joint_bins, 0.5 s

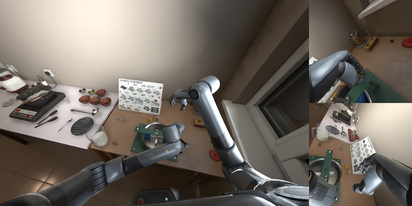R joints 16 23 -8 124 40 -94 -7, 530 -169 349, 1 0 -100, 76 65 1, 44, tips 17 16 124, 26 77 125, 6 77 125, -13 40 67. L joints 26 6 -68 91 -1 -62 43, 442 -185 163, 5 -4 -100, -78 62 -6, 4, tips 17 -35 123, 24 -52 123, 6 -59 124, -14 -43 56. Torso joints 803. Base. Head -4 46. Camera 129 -6 799, 69 -5 -72, -7 -100 0

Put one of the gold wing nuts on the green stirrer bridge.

128 128 128 128 128 128 128 117 128 128 128 128 128 128 128 128 128 128 128 128 128 127 127 128 127 127 129 0 128 128 128 128 128 128 128 128 128 128 128 128 128 128 128 128 128 128
